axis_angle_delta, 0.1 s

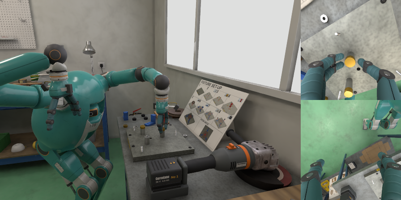R 257 -399 207, 0 0 -100, 0 100 0, 126, tips 0 -75 146, 12 74 147, -12 74 147. L 570 -104 73, 1 3 -100, -4 -100 -3, 33, tips 0 25 145, 12 -25 146, -12 -24 146. Base. Camera 747 -957 455, -26 93 -26, 96 26 -1

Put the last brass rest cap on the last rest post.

right position: 0.0 0.0 0.0
left position: 0.0 0.0 0.0; gripper: 3.4; thumb: 0.0 0.1 0.0; index: 0.0 -0.1 0.0; middle: 0.0 -0.1 0.0
base: 0.0 0.0 0.0
